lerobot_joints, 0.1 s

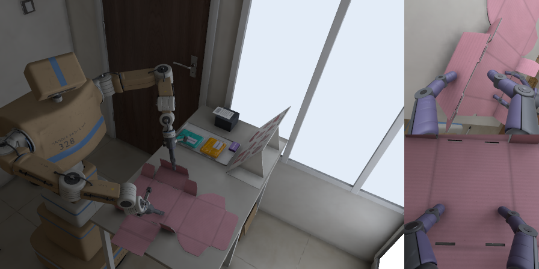R joints 84 -2 -93 32 -63 28 123, 501 -2 18, -5 58 -81, 100 9 1, 93, tips 0 -55 146, 0 55 147. L joints 107 45 -106 108 -55 -4 -78, 481 214 103, 37 -30 -88, 53 -70 47, 53, tips 0 36 146, 0 -34 147. Torso joints 420. Base. Camera 1019 -741 1297, -29 69 -66, 88 47 10
{"right_j1.pos": 84.0, "right_j2.pos": -2.1, "right_j3.pos": -92.7, "right_j4.pos": 31.9, "right_j5.pos": -62.6, "right_j6.pos": 28.0, "right_j7.pos": 122.9, "right_grip.pos": 74, "right_thumb_x.pos": 0.0, "right_thumb_y.pos": -55.4, "right_thumb_z.pos": 146.2, "right_index_x.pos": 0.0, "right_index_y.pos": 54.6, "right_index_z.pos": 147.0, "left_j1.pos": 106.8, "left_j2.pos": 44.7, "left_j3.pos": -106.2, "left_j4.pos": 108.0, "left_j5.pos": -54.9, "left_j6.pos": -4.3, "left_j7.pos": -78.0, "left_grip.pos": 42, "left_thumb_x.pos": 0.0, "left_thumb_y.pos": 35.7, "left_thumb_z.pos": 146.0, "left_index_x.pos": 0.0, "left_index_y.pos": -33.6, "left_index_z.pos": 147.2, "t1.pos": 420.1, "forward.pos": 0.0, "left.pos": 0.0, "turn_left.pos": 0.0}

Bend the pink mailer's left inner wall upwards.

{"right_j1.pos": 82.4, "right_j2.pos": -2.2, "right_j3.pos": -92.4, "right_j4.pos": 32.2, "right_j5.pos": -61.2, "right_j6.pos": 25.6, "right_j7.pos": 122.9, "right_grip.pos": 75, "right_thumb_x.pos": 0.0, "right_thumb_y.pos": -54.0, "right_thumb_z.pos": 146.7, "right_index_x.pos": 0.0, "right_index_y.pos": 57.4, "right_index_z.pos": 146.6, "left_j1.pos": 109.2, "left_j2.pos": 37.9, "left_j3.pos": -104.6, "left_j4.pos": 106.0, "left_j5.pos": -58.4, "left_j6.pos": -2.1, "left_j7.pos": -75.9, "left_grip.pos": 42, "left_thumb_x.pos": 0.0, "left_thumb_y.pos": 35.4, "left_thumb_z.pos": 145.6, "left_index_x.pos": 0.0, "left_index_y.pos": -33.8, "left_index_z.pos": 147.0, "t1.pos": 419.2, "forward.pos": 0.0, "left.pos": 0.0, "turn_left.pos": 0.0}
